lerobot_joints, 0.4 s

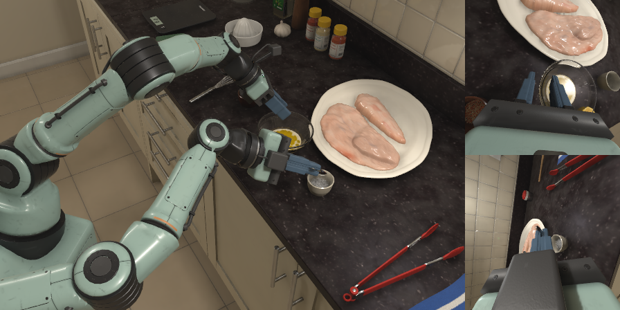R joints -22 90 79 62 28 -71 -54, 534 325 1044, 86 30 -41, -14 -63 -76, 1. L joints -1 43 -79 89 91 57 99, 430 581 972, 65 13 -75, 36 -92 16, 32. Torso joints 340. Camera 551 -339 1722, -19 68 -70, 96 26 0
{"right_j1.pos": -21.6, "right_j2.pos": 90.4, "right_j3.pos": 79.4, "right_j4.pos": 62.1, "right_j5.pos": 28.4, "right_j6.pos": -70.6, "right_j7.pos": -53.9, "right_grip.pos": 1, "left_j1.pos": -0.7, "left_j2.pos": 42.7, "left_j3.pos": -78.5, "left_j4.pos": 89.0, "left_j5.pos": 90.6, "left_j6.pos": 56.7, "left_j7.pos": 98.6, "left_grip.pos": 34, "t1.pos": 340.0}

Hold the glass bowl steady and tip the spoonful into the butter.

{"right_j1.pos": -22.9, "right_j2.pos": 90.6, "right_j3.pos": 79.1, "right_j4.pos": 60.2, "right_j5.pos": 28.6, "right_j6.pos": -70.0, "right_j7.pos": -54.9, "right_grip.pos": 0, "left_j1.pos": -0.6, "left_j2.pos": 43.3, "left_j3.pos": -78.9, "left_j4.pos": 89.1, "left_j5.pos": 91.4, "left_j6.pos": 57.1, "left_j7.pos": 98.3, "left_grip.pos": 34, "t1.pos": 340.1}
